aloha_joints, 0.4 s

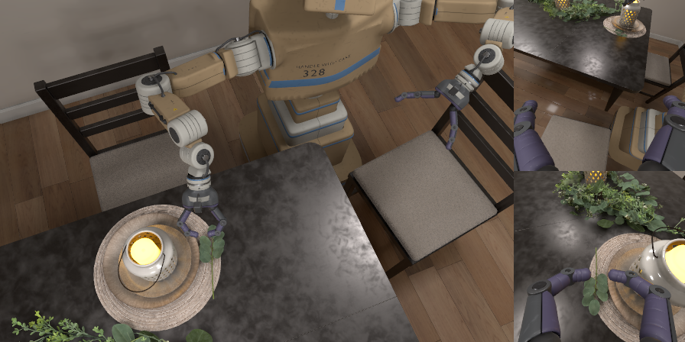R joints 139 76 -110 99 -75 -15 -143, 504 -560 173, 68 -23 -70, -32 -95 -1, 23, tips 0 -19 130, 0 20 131. L joints 119 52 -81 112 -53 26 -162, 430 115 237, 23 -75 -62, -92 -37 11, 126, tips 0 97 130, 0 -96 132. Torso joints 310. Camera 845 -533 1294, -38 14 -91, 35 94 0
[2.069, 0.902, -1.408, 1.951, -0.928, 0.451, -2.832, 1.00, 0.000, 0.097, 0.130, 0.000, -0.096, 0.132, 2.429, 1.324, -1.916, 1.726, -1.305, -0.270, -2.495, 0.18, 0.000, -0.019, 0.130, 0.000, 0.020, 0.131, 0.310]

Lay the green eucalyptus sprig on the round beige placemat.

done
